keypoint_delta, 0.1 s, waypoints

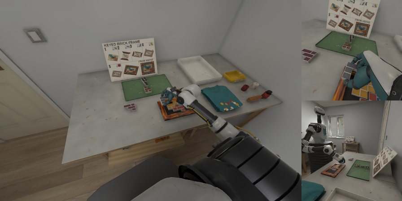R 94 597 504, -47 88 -9, -22 -2 97, 35, tips 15 12 125, 16 80 125, 6 45 63, -10 43 56, -22 42 51. Base. Camera 663, 1 77 64, 100 -1 0

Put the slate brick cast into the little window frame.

R520512489502499505506501475t502528495i503473494r500500500l501499501 B500500500
